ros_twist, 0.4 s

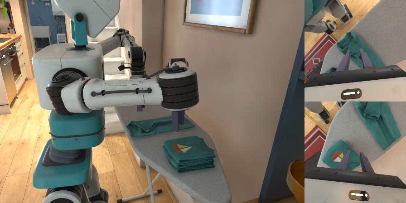R 435 -71 997, 12 16 -98, 65 74 20, 39. L 313 147 993, 8 -8 -99, 41 91 -4, 38. Base. Camera 156 -852 1434, 19 91 -38, 98 -20 2

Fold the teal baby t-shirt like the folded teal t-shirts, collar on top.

right_twist: {linear: {x: -0.113, y: 0.078, z: -0.008}, angular: {x: 0.06, y: 0.29, z: -0.43}}
right_gripper: {position: 0.042}
left_twist: {linear: {x: -0.030, y: 0.022, z: -0.008}, angular: {x: -0.03, y: 0.05, z: -0.68}}
left_gripper: {position: 0.041}
cmd_vel: {linear: {x: 0.000, y: 0.000}, angular: {z: 0.000}}
